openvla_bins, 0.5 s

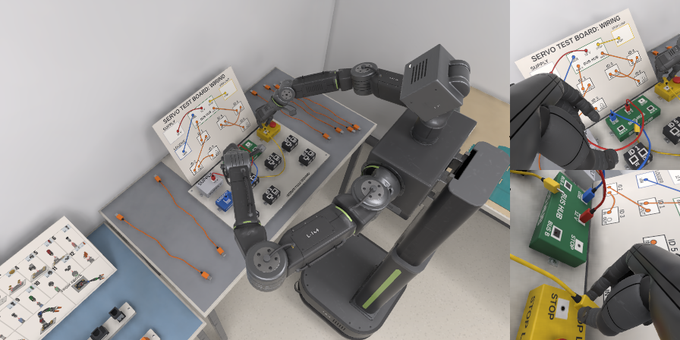R 37 -188 1566, -4 44 90, -91 35 -21, 2, tips 12 28 104, 13 47 106, 6 37 53, -8 34 48, -18 33 44. L -38 -38 1193, 35 27 90, 63 65 -44, 22, tips 12 -15 104, 13 -63 106, 6 -37 62, -9 -34 55, -18 -33 50. Base. Camera 2067, -2 -55 -84

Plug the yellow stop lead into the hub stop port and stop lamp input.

183 99 71 126 118 129 1 128 128 128 128 128 128 128 128 128 127 129 127 128 129 127 128 128 128 128 128 128 70 128 128 128 128 128 128 128 128 128 128 128 128 128 128 128 128 128 128
